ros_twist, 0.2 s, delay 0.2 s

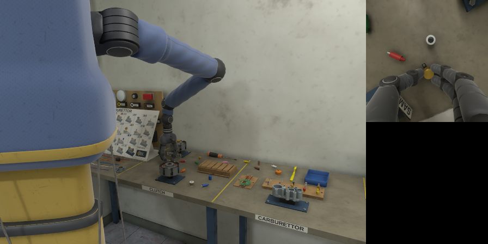R 745 -392 26, 0 0 -100, -34 94 0, 15, tips 0 -18 176, 15 17 178, -15 21 178. Base. Camera -862 -371 632, 97 -7 -22, -8 -100 -4

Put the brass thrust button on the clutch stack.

twist: {linear: {x: 0.000, y: -0.002, z: 0.039}, angular: {x: 0.00, y: 0.00, z: 0.00}}
gripper: {position: 0.000}
thumb: {thumb_x: 0.000, thumb_y: 0.000, thumb_z: 0.000}
index: {index_x: 0.000, index_y: 0.000, index_z: 0.000}
middle: {middle_x: 0.000, middle_y: 0.000, middle_z: 0.000}
cmd_vel: {linear: {x: 0.000, y: 0.000}, angular: {z: 0.00}}
